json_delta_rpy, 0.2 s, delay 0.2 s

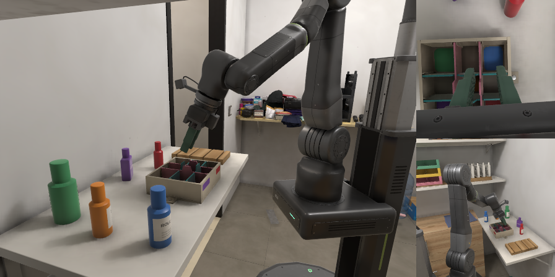R 500 66 101, 38 -16 -91, -39 -92 0, 28. Camera 517 708 284, -11 -96 -25, -99 11 0

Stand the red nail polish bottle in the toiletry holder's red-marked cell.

{"arm": {"position": {"x": 20.7, "y": -30.4, "z": 5.0}, "rotation": {"roll": -0.3, "pitch": -1.2, "yaw": 6.3}, "grip": 0.36}}
